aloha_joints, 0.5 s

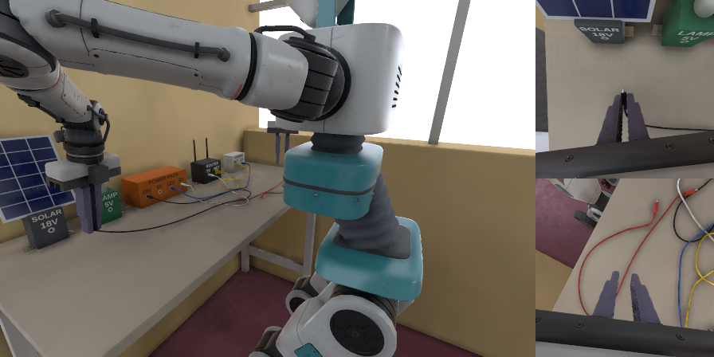R joints 107 82 -112 120 -81 82 -73, 343 -334 104, -6 16 -98, 94 35 0, 21. L joints 105 55 -122 97 -91 64 52, 516 331 63, 17 3 -99, 18 -98 0, 9. Torso joints 298. Base. Camera -94 585 352, 46 -84 -30, -87 -48 2
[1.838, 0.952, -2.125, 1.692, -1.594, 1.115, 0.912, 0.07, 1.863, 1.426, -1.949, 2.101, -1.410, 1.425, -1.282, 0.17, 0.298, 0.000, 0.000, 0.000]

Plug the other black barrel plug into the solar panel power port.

[1.777, 0.965, -2.098, 1.509, -1.514, 1.073, 0.513, 0.00, 1.861, 1.425, -1.950, 2.101, -1.411, 1.424, -1.282, 0.17, 0.298, 0.000, 0.000, 0.000]
